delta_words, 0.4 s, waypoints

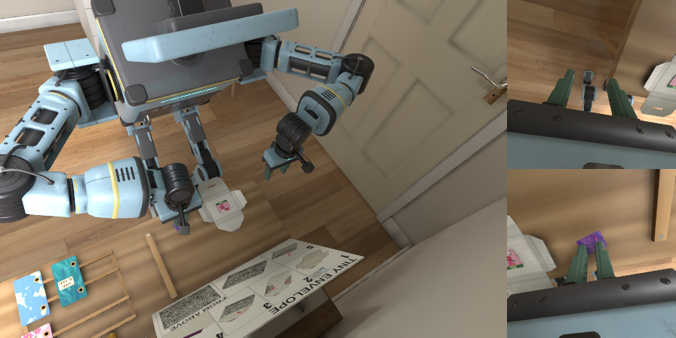R -71 826 349, 1 100 -1, -86 0 -51, 14. L 202 778 510, -1 100 0, -86 -1 -51, 50. Base. Camera 839, 14 83 55, 99 -17 0

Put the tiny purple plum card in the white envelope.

R right 11 up 7 near 19 ccw 7 L right 0 B500500500
